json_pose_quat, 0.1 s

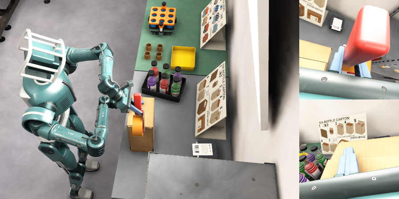R 527 36 1161, 95 24 -19, 24 -97 1, 0. L 544 -139 1345, 72 -9 -69, 7 -98 20, 22. Base. Camera 721 -1047 2703, -8 58 -81, 99 11 -2
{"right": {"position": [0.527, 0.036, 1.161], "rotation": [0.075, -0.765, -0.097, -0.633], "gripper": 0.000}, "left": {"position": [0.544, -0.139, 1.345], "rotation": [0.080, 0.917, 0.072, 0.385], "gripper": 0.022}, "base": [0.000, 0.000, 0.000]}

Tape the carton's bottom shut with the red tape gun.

{"right": {"position": [0.527, 0.036, 1.155], "rotation": [0.074, -0.768, -0.098, -0.628]}, "left": {"position": [0.544, -0.138, 1.332], "rotation": [0.082, 0.917, 0.073, 0.383], "gripper": 0.000}}
